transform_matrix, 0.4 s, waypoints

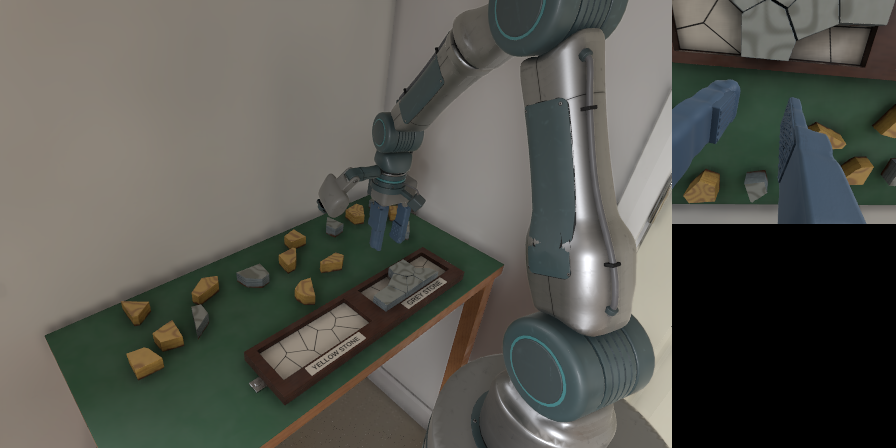R 416 -249 80, 3 5 -100, 46 89 5, 41. Base. Camera 98 477 643, 42 -72 -55, -84 -53 5
matrix: -0.890 0.456 0.025 0.416 0.457 0.888 0.049 -0.249 0.000 0.055 -0.998 0.080; gripper: 0.041
base: 0.000 0.000 0.000

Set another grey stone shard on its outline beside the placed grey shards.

matrix: -0.993 0.115 0.035 0.561 0.120 0.955 0.271 -0.301 -0.002 0.273 -0.962 0.063
